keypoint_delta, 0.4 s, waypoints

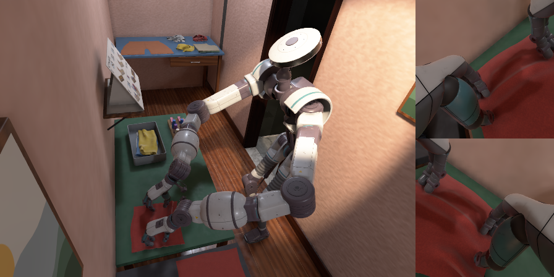R -178 1088 791, -1 100 -1, -95 -1 -30, 44, tips 21 24 154, 30 84 156, 6 92 154. L -150 1087 610, -1 100 0, 99 1 13, 34, tips 21 -30 154, 30 -82 156, 6 -87 155. Base. Camera 1110, 4 62 78, 100 -7 0

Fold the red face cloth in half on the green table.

R500504500463499488537500511t502528493i500480494m500491498 L500504499483500498520501503t500490499i500506498m500501500 B500500500
